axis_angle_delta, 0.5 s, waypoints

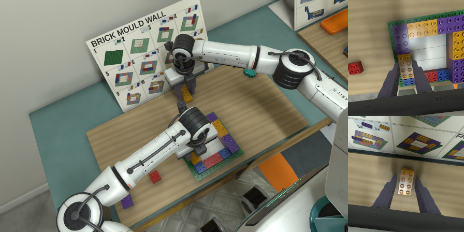R 597 -61 41, 0 0 -100, -13 -99 0, 45. L 380 61 67, 1 0 -100, -8 -100 0, 30. Base. Camera 206 196 834, 39 -19 -90, -56 -83 -6

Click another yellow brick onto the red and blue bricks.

right position: 0.0 0.0 -0.1; gripper: 0.5
left position: 0.0 0.0 0.1; gripper: 4.5
base: 0.0 0.0 0.0
